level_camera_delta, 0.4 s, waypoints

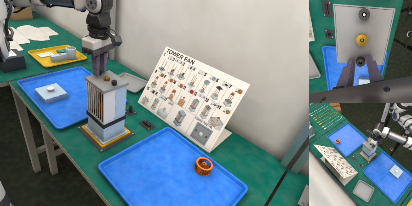R -146 352 692, 0 100 1, -46 1 -89, 25. Base. Camera 607, 7 56 83, 99 -13 0

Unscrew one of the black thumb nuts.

R500501500500605501500 B500500500
